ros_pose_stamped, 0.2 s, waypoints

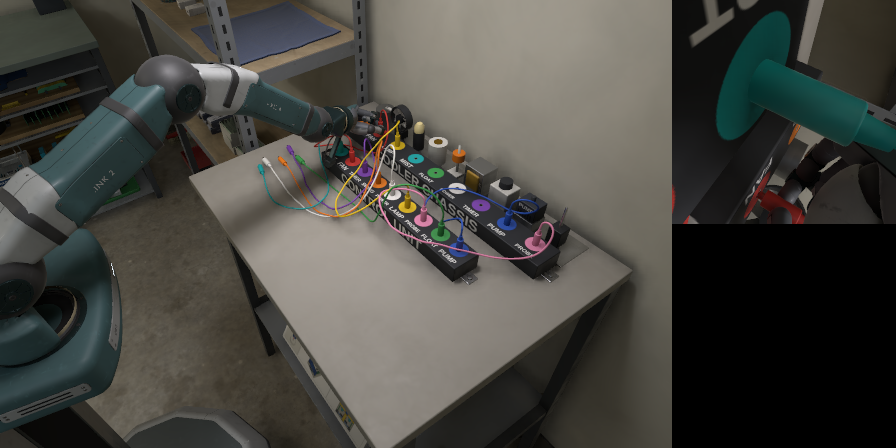R 798 354 907, 90 -20 -40, 18 98 -7, 0, tips 18 37 106, 18 57 109, 7 46 62. Base. Camera 349 -540 1537, 23 69 -69, 92 -38 -8
pose: {position: {x: 0.7978, y: 0.3542, z: 0.9070}, orientation: {x: 0.057, y: 0.835, z: -0.080, w: 0.542}}
gripper: {position: 0.0000}
thumb: {thumb_x: 0.0181, thumb_y: 0.0367, thumb_z: 0.1056}
index: {index_x: 0.0183, index_y: 0.0571, index_z: 0.1085}
middle: {middle_x: 0.0066, middle_y: 0.0457, middle_z: 0.0622}
base: {forward: 0.0000, left: 0.0000, turn_left: 0.000}

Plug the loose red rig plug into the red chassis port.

pose: {position: {x: 0.7960, y: 0.3519, z: 0.8938}, orientation: {x: 0.054, y: 0.837, z: -0.080, w: 0.538}}
thumb: {thumb_x: 0.0217, thumb_y: 0.0559, thumb_z: 0.0938}
index: {index_x: 0.0226, index_y: 0.0367, index_z: 0.0942}
middle: {middle_x: 0.0066, middle_y: 0.0457, middle_z: 0.0619}
base: {forward: -0.0002, left: 0.0000, turn_left: 0.001}
